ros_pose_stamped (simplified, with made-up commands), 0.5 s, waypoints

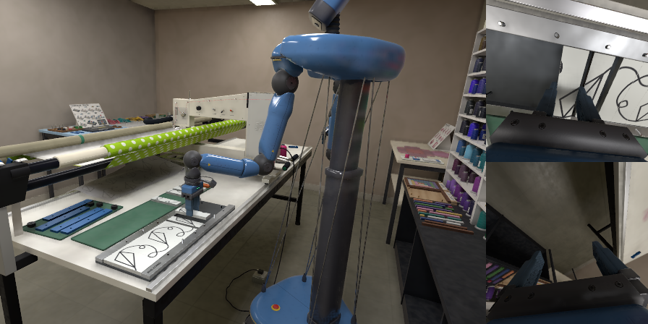R 334 -519 1064, 27 -32 -91, 96 20 22, 94. L 188 594 899, 0 -1 -100, -49 87 0, 38. Base. Camera -846 1156 1422, 76 -60 -25, -61 -79 5
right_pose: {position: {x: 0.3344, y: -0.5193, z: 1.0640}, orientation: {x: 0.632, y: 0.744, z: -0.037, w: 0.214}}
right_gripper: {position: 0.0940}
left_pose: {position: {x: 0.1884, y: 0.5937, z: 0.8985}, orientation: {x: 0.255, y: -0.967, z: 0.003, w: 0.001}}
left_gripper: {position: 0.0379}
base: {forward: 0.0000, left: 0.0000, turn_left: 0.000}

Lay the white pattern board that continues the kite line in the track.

right_pose: {position: {x: 0.3346, y: -0.5193, z: 1.0640}, orientation: {x: 0.632, y: 0.744, z: -0.037, w: 0.214}}
left_pose: {position: {x: 0.1886, y: 0.5940, z: 0.8946}, orientation: {x: 0.252, y: -0.968, z: 0.002, w: 0.001}}
left_gripper: {position: 0.0299}
base: {forward: 0.0000, left: -0.0002, turn_left: 0.000}
